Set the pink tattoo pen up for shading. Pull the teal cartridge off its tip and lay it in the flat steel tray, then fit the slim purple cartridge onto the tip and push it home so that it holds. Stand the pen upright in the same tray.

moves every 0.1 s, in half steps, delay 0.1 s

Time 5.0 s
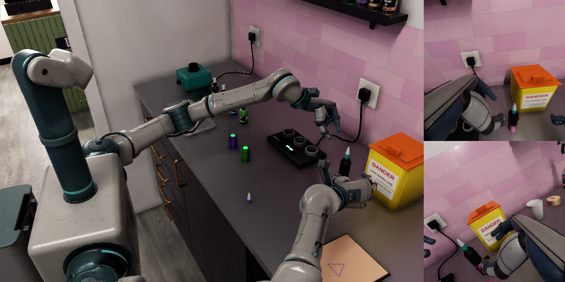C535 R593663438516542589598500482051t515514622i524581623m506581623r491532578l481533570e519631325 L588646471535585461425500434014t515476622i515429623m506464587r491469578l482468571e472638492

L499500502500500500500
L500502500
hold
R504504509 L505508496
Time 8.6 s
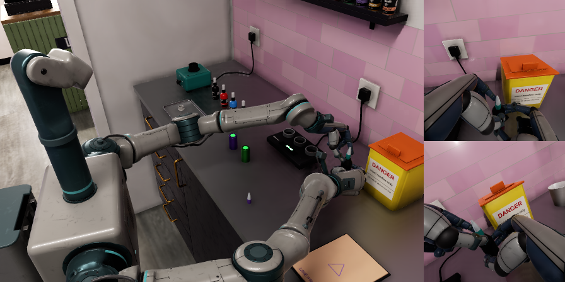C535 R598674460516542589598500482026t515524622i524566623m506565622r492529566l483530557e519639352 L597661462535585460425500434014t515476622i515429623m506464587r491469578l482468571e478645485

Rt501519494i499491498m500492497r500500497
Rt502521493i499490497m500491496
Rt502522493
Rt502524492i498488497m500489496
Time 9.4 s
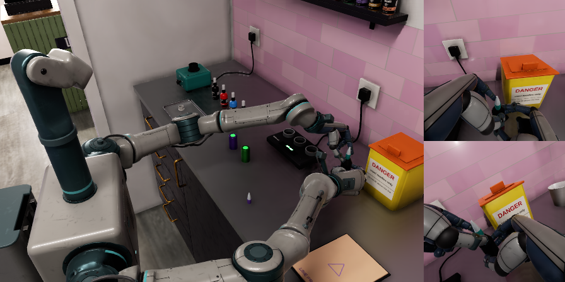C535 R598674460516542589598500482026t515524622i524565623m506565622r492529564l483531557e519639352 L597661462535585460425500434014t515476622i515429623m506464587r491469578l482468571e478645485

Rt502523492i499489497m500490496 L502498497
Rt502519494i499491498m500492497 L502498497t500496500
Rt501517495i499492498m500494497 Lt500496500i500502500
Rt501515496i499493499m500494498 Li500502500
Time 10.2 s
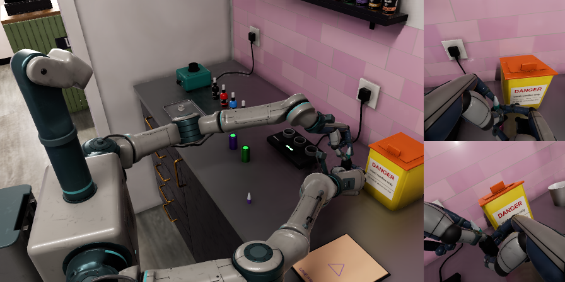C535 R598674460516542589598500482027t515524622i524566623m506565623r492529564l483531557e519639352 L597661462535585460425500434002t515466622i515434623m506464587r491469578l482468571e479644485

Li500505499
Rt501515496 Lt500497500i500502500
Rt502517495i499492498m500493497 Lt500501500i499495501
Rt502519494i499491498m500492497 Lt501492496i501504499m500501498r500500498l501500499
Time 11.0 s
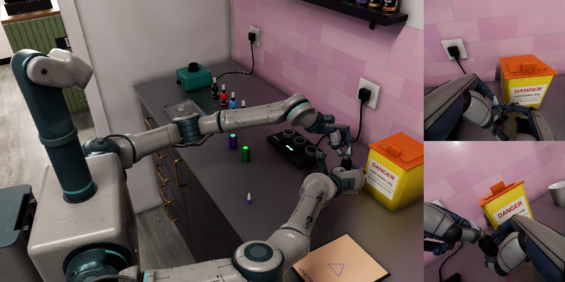C535 R598674460516542589598500482026t515524622i523566623m506565622r492529564l483531557e519639352 L597661462535585460425500434000t516460620i517439622m506465584r492470575l483469567e479645485

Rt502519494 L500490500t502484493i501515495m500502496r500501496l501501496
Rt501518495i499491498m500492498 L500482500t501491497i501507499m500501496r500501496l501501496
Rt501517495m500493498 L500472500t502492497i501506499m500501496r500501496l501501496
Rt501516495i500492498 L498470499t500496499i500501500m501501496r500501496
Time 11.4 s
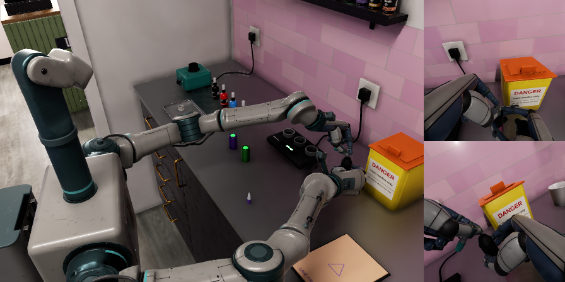C535 R598674460516542589598500482026t515524622i523566623m506565623r492529564l483531557e519639352 L597659462535585460425500434000t516456619i517444621m506466580r492471571l484470561e479644485

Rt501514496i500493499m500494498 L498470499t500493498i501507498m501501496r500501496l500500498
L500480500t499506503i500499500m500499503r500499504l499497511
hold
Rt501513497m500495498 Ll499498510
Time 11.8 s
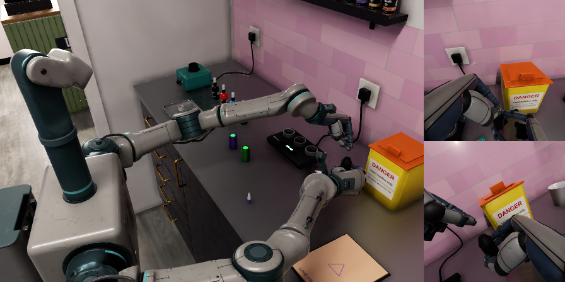C535 R598674460516542589598500482027t515524622i524566623m506565623r492529564l483531557e519639352 L597654462535585460425500434000t516459621i517444621m506466580r492471572l483469564e479640484

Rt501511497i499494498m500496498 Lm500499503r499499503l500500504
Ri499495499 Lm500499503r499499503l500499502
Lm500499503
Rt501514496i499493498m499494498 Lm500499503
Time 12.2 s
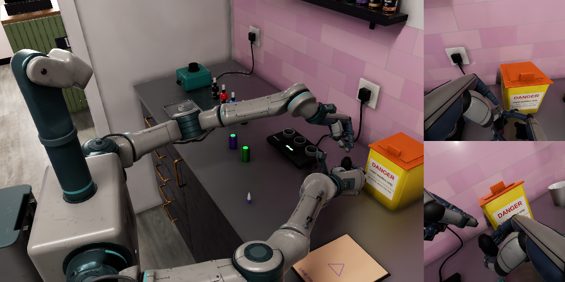C535 R598674460516542589598500482027t515524622i524566623m507566622r492529564l483531557e519639352 L597654462535585460425500434000t516462622i517442621m506465584r491469577l481468570e480640484

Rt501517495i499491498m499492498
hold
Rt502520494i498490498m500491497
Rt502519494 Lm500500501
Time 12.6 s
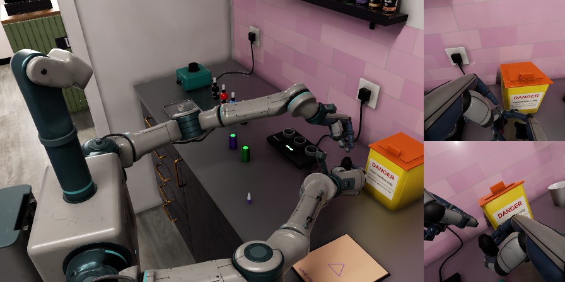C535 R598674460516542589598500482026t515524622i524566623m506565623r492529564l483531557e519639352 L597654462535585460425500434000t516462622i517442621m506464586r491469578l481467570e480640484

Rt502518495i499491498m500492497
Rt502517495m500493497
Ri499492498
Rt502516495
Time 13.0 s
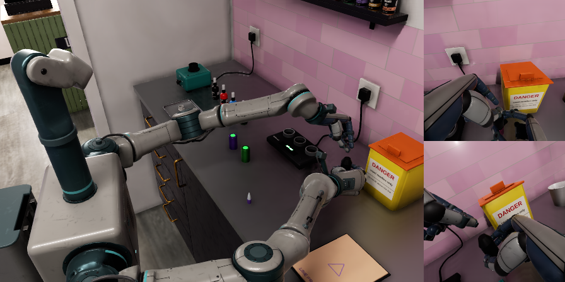C535 R598674460516542589598500482026t515524622i524565623m507565623r492529564l483531557e519639352 L597654462535585460425500434000t516462622i517442621m506464587r491469578l481467570e480640484

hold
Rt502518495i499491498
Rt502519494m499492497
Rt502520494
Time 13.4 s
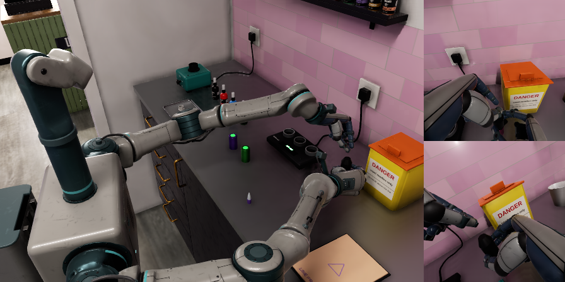C535 R598674460516542589598500482026t515524622i524565623m507565622r492529564l483531557e519639352 L597654462535585460425500434000t516462622i517442621m506464587r491469578l481467570e480640484

hold
Ri498490498
hold
hold
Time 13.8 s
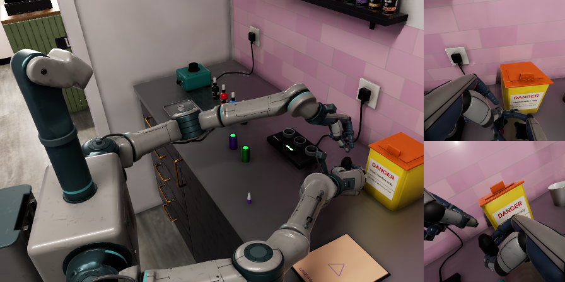C535 R598674460516542589598500482026t515524622i523566623m506565622r492529564l483531557e519639352 L597654462535585460425500434000t516462622i517442621m506464587r491469578l481467570e480640484

Rt502518495i499491498
hold
hold
Rt502517495i499492498m500493498
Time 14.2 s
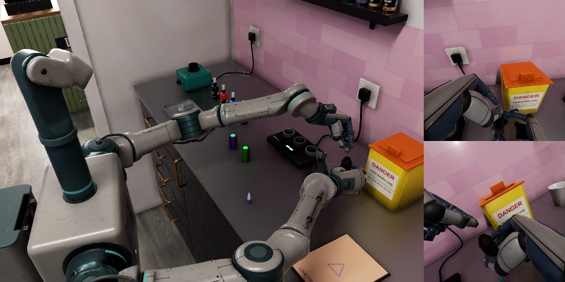C535 R598674460516542589598500482026t515524622i523566623m506565622r492529564l483531557e519639352 L597654462535585460425500434000t516462622i517442621m506464587r491469578l481467570e480640484

Rt502516495
hold
hold
hold
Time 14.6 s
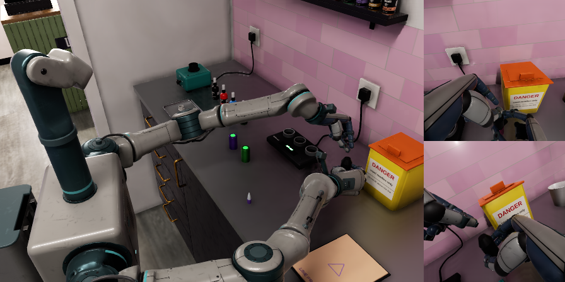C535 R598674460516542589598500482026t515524622i523566623m506565623r492529564l483531557e519639352 L597654462535585460425500434000t516462622i517442621m506464587r491469578l481467570e480640484

Rt502518495i499491498
hold
hold
hold
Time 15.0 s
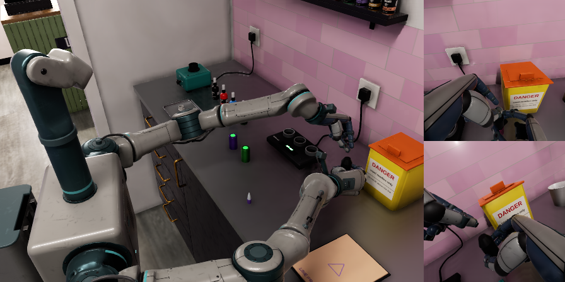C535 R598674460516542589598500482026t515524622i524566623m506565623r492529564l483531557e519639352 L597654462535585460425500434000t516462622i517442621m506464587r491469578l481467570e480640484

hold
hold
hold
hold
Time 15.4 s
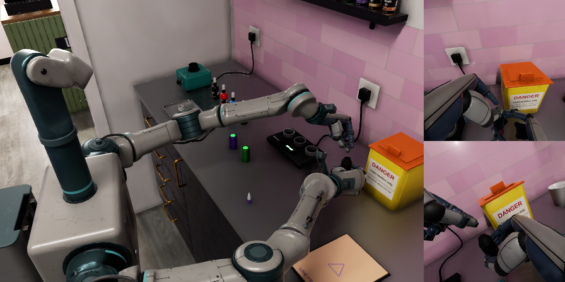C535 R598674460516542589598500482026t515524622i524566623m506565623r492529564l483531557e519639352 L597654462535585460425500434000t516462622i517442621m506464587r491469578l481467570e480640484

hold
hold
hold
hold
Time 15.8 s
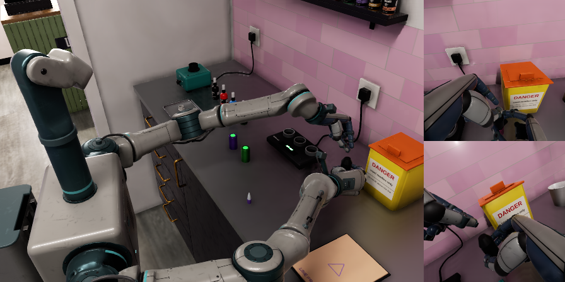C535 R598674460516542589598500482026t515524622i524566623m506565623r492529564l483531557e519639352 L597654462535585460425500434000t516462622i517442621m506464587r491469578l481467570e480640484

hold
hold
hold
hold
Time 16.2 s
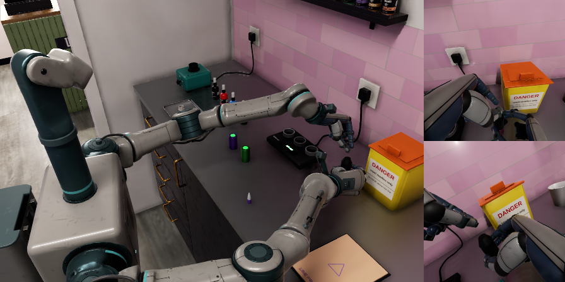C535 R598674460516542589598500482026t515524622i524566623m506565623r492529564l483531557e519639352 L597654462535585460425500434000t516462622i517442621m506464587r491469578l481467570e480640484

hold
hold
hold
hold
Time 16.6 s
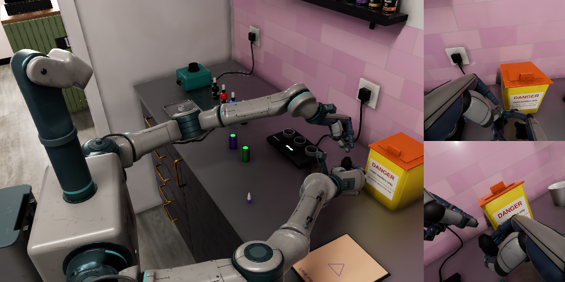C535 R598674460516542589598500482026t515524622i524566623m506565623r492529564l483531557e519639352 L597654462535585460425500434000t516462622i517442621m506464587r491469578l481467570e480640484

hold
hold
hold
hold
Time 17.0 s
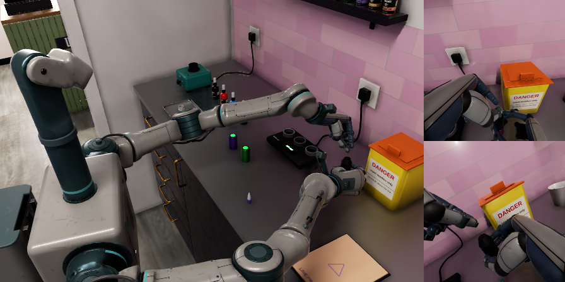C535 R598674460516542589598500482026t515524622i524566623m506565623r492529564l483531557e519639352 L597654462535585460425500434000t516462622i517442621m506464587r491469578l481467570e480640484

hold
hold
hold
hold
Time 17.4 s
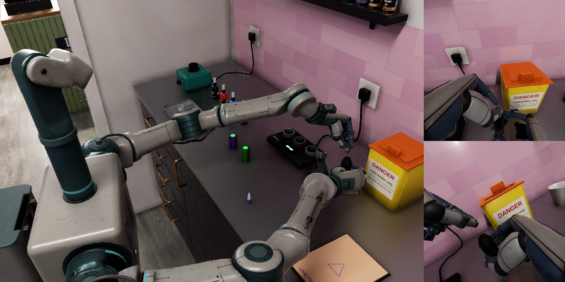C535 R598674460516542589598500482026t515524622i524566623m506565623r492529564l483531557e519639352 L597654462535585460425500434000t516462622i517442621m506464587r491469578l481467570e480640484

hold
hold
hold
hold
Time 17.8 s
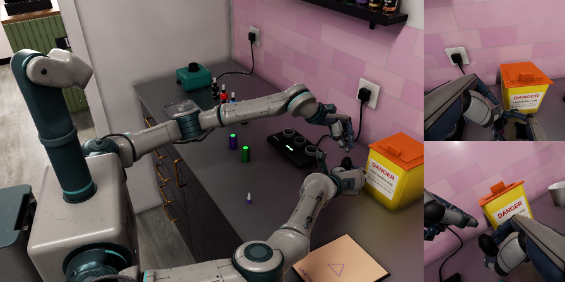C535 R598674460516542589598500482026t515524622i524566623m506565623r492529564l483531557e519639352 L597654462535585460425500434000t516462622i517442621m506464587r491469578l481467570e480640484

hold
hold
hold
hold
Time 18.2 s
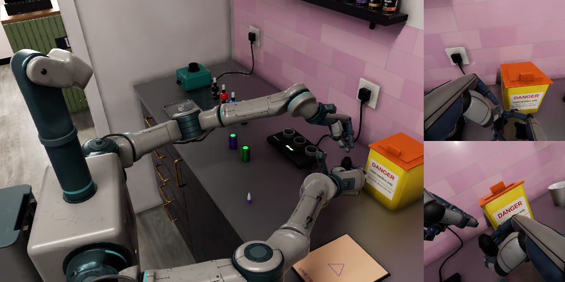C535 R598674460516542589598500482026t515524622i524566623m506565623r492529564l483531557e519639352 L597654462535585460425500434000t516462622i517442621m506464587r491469578l481467570e480640484

hold
hold
hold
R499488497 L489500514t499513500i498488502
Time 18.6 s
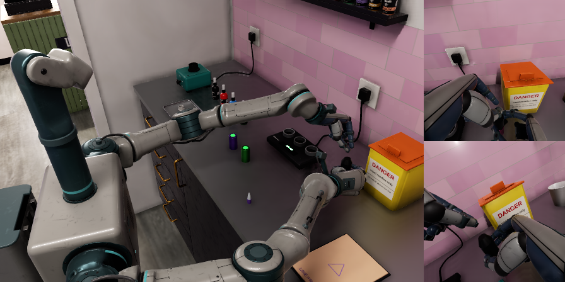C535 R598674460516542589598500482026t515524622i524566623m506565623r492529564l483531557e519639352 L597654462535585460425500434000t516462622i517442621m506464587r491469578l481467570e480640484

R499478490 L478500529498502499500
R495480474t503517495m500492497 L471502536498504499500t500510500
R490488459 L469508537498504499500
R490494450 L470518531498504499500
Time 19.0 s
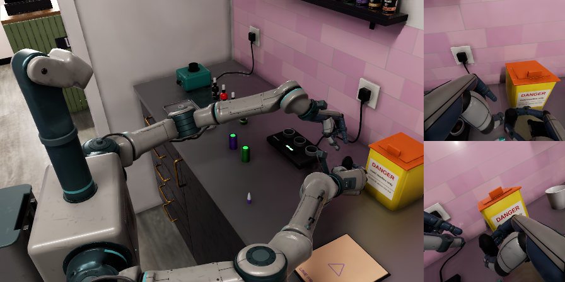C535 R598671456516542589598500482026t515524622i524566623m506565623r492529564l483531557e520637348 L592654468535584459424500435011t515474622i515431623m506464587r491469578l481467570e475641489

R491498448 L474530524498504499500
R490498450 L477544515498504499500
R489498452 L484550504498504499500
R489500452 L488554497498504499500e483534506
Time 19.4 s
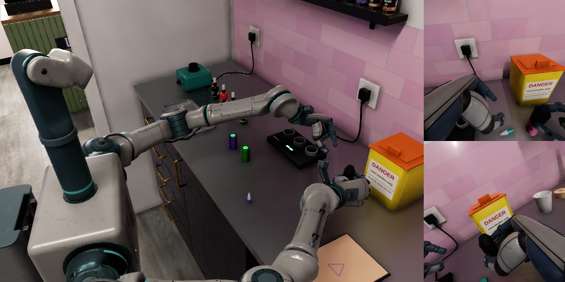C535 R595670445516542589598500482026t515524622i524566623m506565623r492529564l483531557e521636335 L587662472535583457422500437012t515475622i515431623m506464587r491469578l481467570e468646495

R491500453 L491554492498504499500
R494506459 L492556490498504499500
R494514471 L491554492498504499500
R497518486 L491548495498504499500
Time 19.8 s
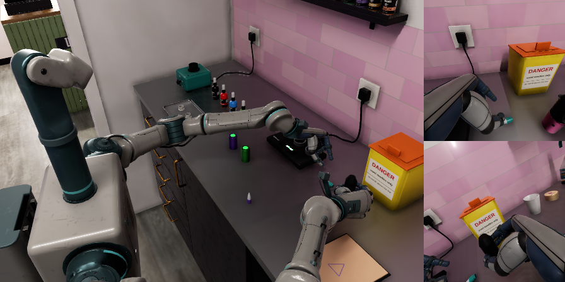C535 R593672436516542589598500482026t515524622i524566623m506565623r492529564l483531557e520635325 L585674470534583455420500440012t515475622i515431623m506464587r491469578l481467570e464652496

R500514496 L493538496
R500508500 L497520498
hold
hold
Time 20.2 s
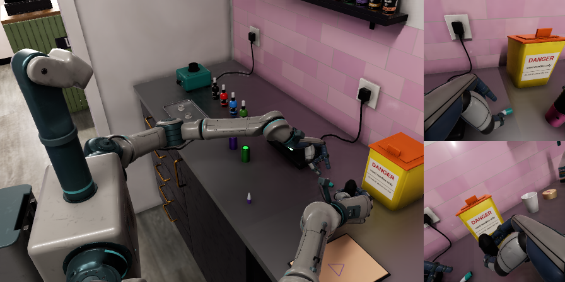C535 R593674435516542589598500482026t515524622i524566623m507565623r492529564l483531557e519637323 L584681470534582454419500441012t515475622i515431623m506464587r491469578l481467570e462655496

hold
L507510492
L513522482
L517528475
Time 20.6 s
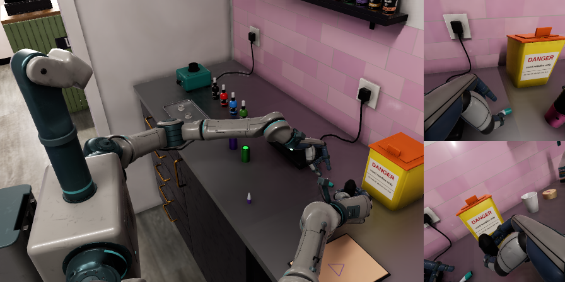C535 R593674435516542589598500482026t515524622i524566623m507565623r492529564l483531557e519637323 L584682469534582454419500441012t515475622i515431623m506464587r491469578l481467570e463655496

L517528475
L512526484e509518485
L506524490
L503520495
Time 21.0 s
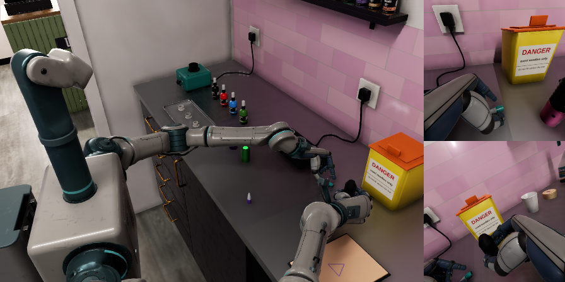C535 R593674435516542589598500482026t516524622i524566623m507565623r492529564l483531557e519637323 L587688464534582454419500441012t515475622i515431623m506464587r491469578l481467570e466658492

L500514500
L500508500
hold
hold
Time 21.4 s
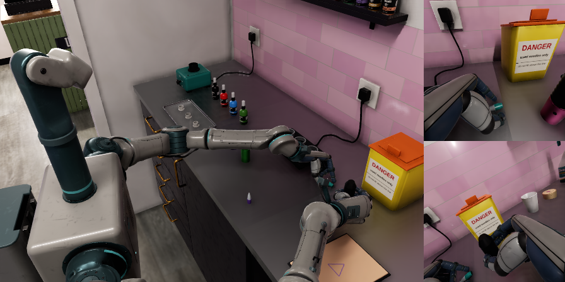C535 R593674435516542589598500482026t515524622i524566623m507565623r492529564l483531557e519637323 L588690464534582454419500441012t516475622i515431623m506464587r491469578l481467570e466660492

hold
L500502500t499494500i501507499
hold
Lt499494500
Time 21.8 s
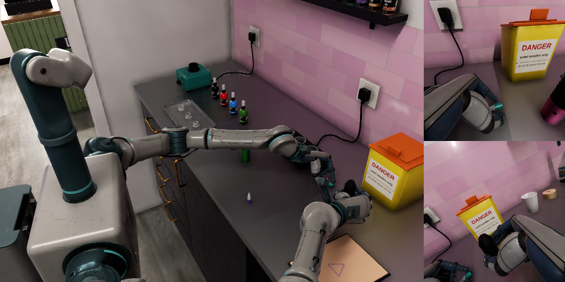C535 R593674435516542589598500482026t516524622i524566623m507565623r492529564l483531557e519637323 L588690464534582454419500441008t516473622i515434623m506464587r491469578l481467570e466660492

Lt499495500i500500501
Lt499495500
Lt499495499i500499500
Lt498495500i500503500
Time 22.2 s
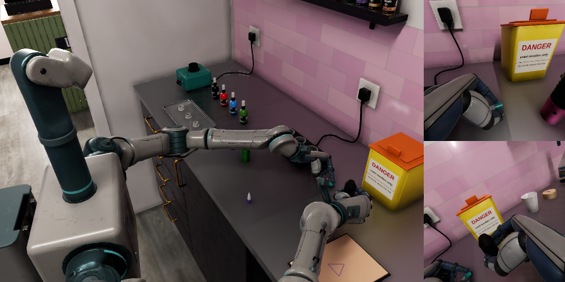C535 R593674435516542589598500482026t516524622i524566623m507565623r492529564l483531557e519637323 L588690464534582454419500441002t517467622i516436623m506464587r491469578l481467570e466660492

Lt498495500i500502500
Li500501500
Li501504499
Lt499499499
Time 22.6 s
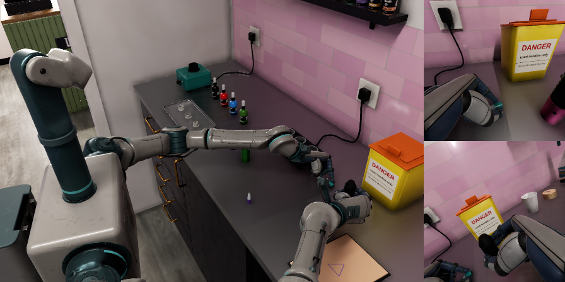C535 R593674435516542589598500482026t516524622i524566623m507565623r492529564l483531557e519637323 L588690464534582454419500441000t516463623i516437622m506464587r491469578l481467570e466660492

Lt499497499i500501500
Lt499492497i500504500m500500498r500500498l501500499
Lt500487495i501509498m500502496r500501496l502501496
Lt500489496m500502496r500501496
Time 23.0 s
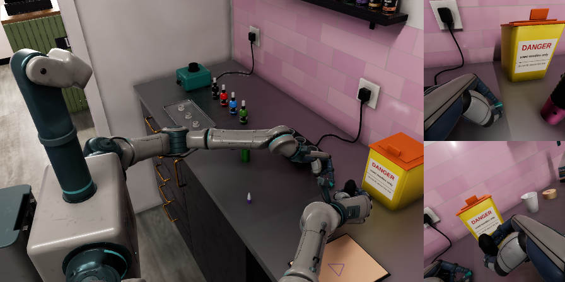C535 R593674435516542589598500482026t516524622i524566623m507565623r492529564l483531557e519637323 L588690464534582454419500441000t516462622i516438622m506464586r491469577l481468570e466660492

Lt500489495i502511497m500502496r500501496l502501496
Lt500490497i502509498m500502496r500501496l502501496
Lt500491497i501508498m500502496r500501496
Lt499495498i500504499m500501496r500501496l501500496
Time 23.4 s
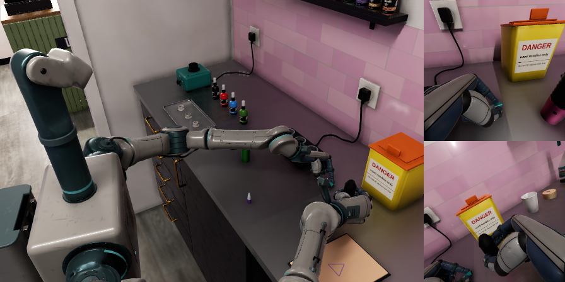C535 R593674435516542589598500482026t516524622i524566623m507565623r492529564l483531557e519637323 L588690464534582454419500441000t516462622i517439622m506466581r492470573l483469564e466660492

Lt499494498i500506499m500501496r500501496
Lt499495498i500505499r500500496
Lm500500497
Lt500493498i501506499
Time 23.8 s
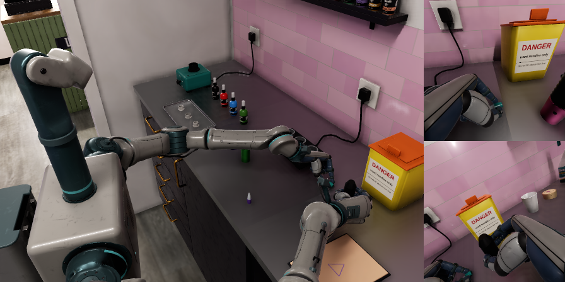C535 R593674435516542589598500482026t516524622i524566623m507565623r492529564l483531557e519637323 L588690464534582454419500441000t516462622i516439622m506467577r492471569l483469560e466660492

Lt500494498i501505499r500500498
Lt500493498i501506499m500500499
Lt500492497i501507498m501500498r500500497
Lt499495498i500504499
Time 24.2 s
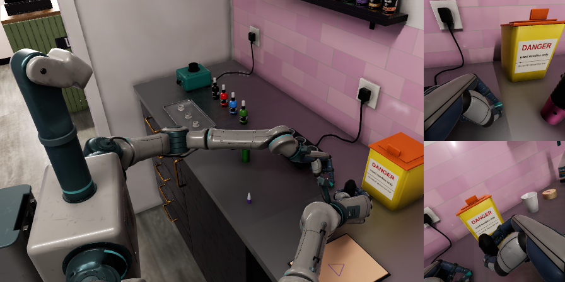C535 R593674435516542589598500482026t516524622i524566623m507565623r492529564l483531557e519637323 L588690464534582454419500441000t516462622i516439622m506467575r492471568l483469560e466660492

Lt500494498i501505499
L500498500t500495498i501504499m500500501r500500499l500500502
L500494500i501506499
L502488501i500505499m499500502r500499500
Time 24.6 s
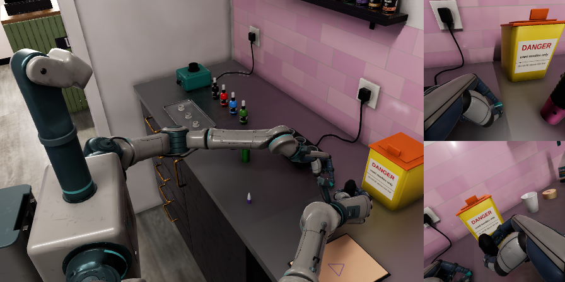C535 R593674435516542589598500482026t516524622i524566623m507565623r492529564l483531557e519637323 L588690464534582454419500441000t516462622i516438622m507467574r492471568l483469560e466660492

L500484500
L500480500
L500478500
L500480500
